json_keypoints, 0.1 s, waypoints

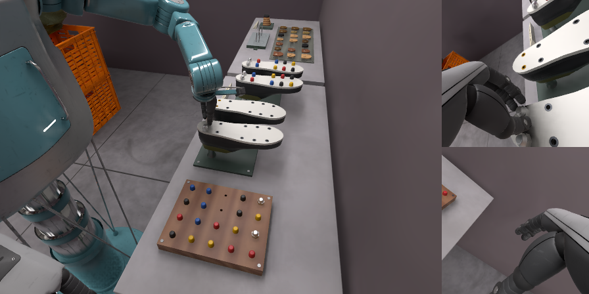R 407 -196 240, 0 0 -100, 100 0 0, 96, tips 15 -12 123, 21 106 124, 4 106 125. L 368 361 123, 0 0 -100, 52 -85 0, 20, tips 15 -29 124, 24 -64 126, 6 -64 126. Base. Camera 627 -218 586, -26 68 -68, 94 34 -1
{"right": {"points": [406.9, -196.5, 360.2, 348.9, -196.5, 240.2, 464.9, -196.5, 240.2], "thumb": [15.0, -12.0, 123.1], "index": [21.2, 105.6, 124.3], "middle": [4.0, 106.3, 125.3]}, "left": {"points": [368.3, 361.1, 242.6, 378.3, 343.7, 122.6, 357.5, 377.7, 122.5], "thumb": [15.4, -29.3, 124.1], "index": [23.9, -64.1, 125.6], "middle": [6.0, -64.0, 125.7]}, "base": [0.0, 0.0, 0.000]}

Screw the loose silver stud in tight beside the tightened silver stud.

{"right": {"points": [407.2, -196.2, 359.7, 349.2, -196.2, 239.7, 465.2, -196.2, 239.6]}, "left": {"points": [368.5, 361.0, 243.0, 375.6, 348.2, 123.0, 360.6, 372.9, 122.9], "thumb": [15.4, -34.5, 124.4], "index": [23.8, -58.1, 125.6], "middle": [6.0, -58.0, 125.7]}, "base": [-0.1, 0.4, 0.000]}
